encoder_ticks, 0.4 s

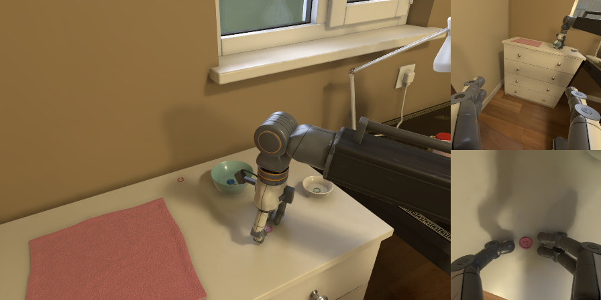R joints 56 97 277 -1 -94 90, 442 -756 1, 2 -5 -100, -83 -55 1, 31, tips 0 -25 129, 12 24 131, -12 24 131. L joints 10 88 80 74 -88 4, 592 27 82, 20 -94 -27, -97 -23 9, 126, tips 0 75 145, 12 -74 147, -12 -74 147. Torso joints 475. Camera 727 -340 515, -36 -77 -52, -89 44 -4
2685,3149,277,2040,980,3077,31,0,-25,129,12,24,131,-12,24,131,2162,3052,80,2893,1052,2095,126,0,75,145,12,-74,147,-12,-74,147,475

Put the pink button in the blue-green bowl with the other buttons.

2685,3145,276,2040,985,3077,23,0,-21,130,12,19,131,-12,19,131,2162,3052,80,2893,1052,2095,126,0,75,145,12,-74,147,-12,-74,147,475
